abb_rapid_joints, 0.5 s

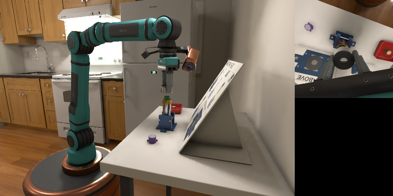R joints 34 5 87 0 87 -48, 603 -360 162, 0 1 -100, -25 97 1, 45. Camera 566 -1076 285, -6 97 -22, 100 5 -2
MoveAbsJ [33.7,5.2,87.4,0.3,87.4,-48.4], vmax, fine, tool0;
g_MoveTo 44.8;

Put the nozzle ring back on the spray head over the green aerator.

MoveAbsJ [33.9,5.3,88.4,0.3,86.2,-50.2], vmax, fine, tool0;
g_MoveTo 34.9;
